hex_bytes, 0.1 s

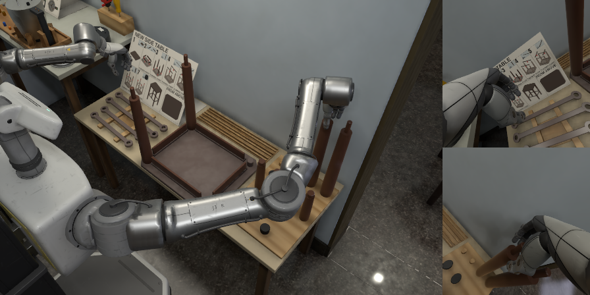R 349 860 908, 1 100 0, 44 0 90, 43, tips 14 20 134, 25 80 135, 6 80 136, -11 81 132. L -414 946 1295, 0 100 0, -63 0 -78, 36, tips 14 -24 134, 25 -77 135, 6 -76 135, -11 -77 132. Base. Camera 1218, 0 74 67, 100 0 0

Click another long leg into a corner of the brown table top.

801802849800800800A8F8028108028007EB8008007EC8008007DE800800800800800800800A82800800800800800800800800800800800800800800800
